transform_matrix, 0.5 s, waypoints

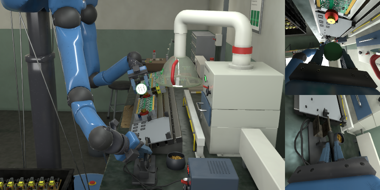R 425 -573 81, 60 62 -50, 65 -1 76, 15. L 393 -138 198, 20 -86 -48, 96 7 28, 52. Base. Camera 452 -1659 608, -3 96 -28, 100 4 0
right matrix: -0.469 0.647 0.601 0.425 0.783 -0.010 0.622 -0.573 0.408 0.763 -0.502 0.081; gripper: 0.015
left matrix: 0.210 0.957 0.199 0.393 0.513 0.065 -0.856 -0.138 -0.832 0.282 -0.478 0.198; gripper: 0.052
base: 0.000 0.000 0.000

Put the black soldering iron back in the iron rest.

right matrix: -0.469 0.647 0.601 0.425 0.783 -0.010 0.622 -0.575 0.408 0.763 -0.502 0.059; gripper: 0.000
left matrix: 0.210 0.957 0.199 0.393 0.512 0.065 -0.856 -0.138 -0.833 0.281 -0.477 0.198; gripper: 0.030
